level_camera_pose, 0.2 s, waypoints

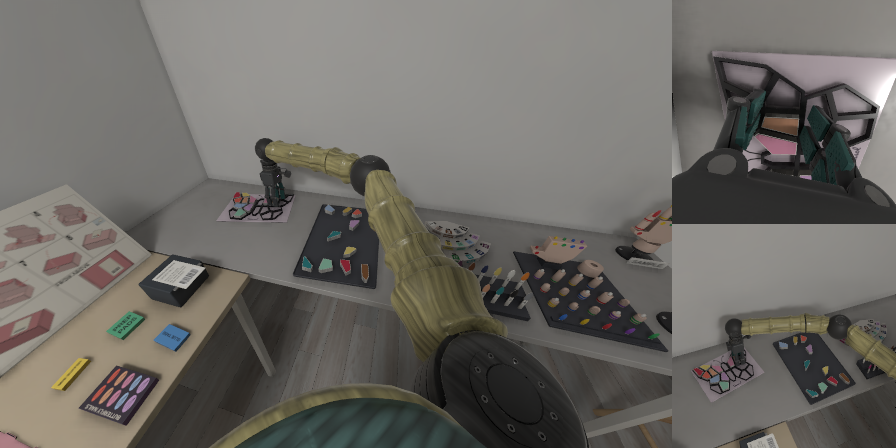R -276 557 883, 1 100 -1, -28 0 -96, 58. Base. Head -39 39. Camera 1390, 0 62 78, 100 0 0
R431639471501600499472500404058 B500500500 E500500

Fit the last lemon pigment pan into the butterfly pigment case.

R431638471501600499472500404058
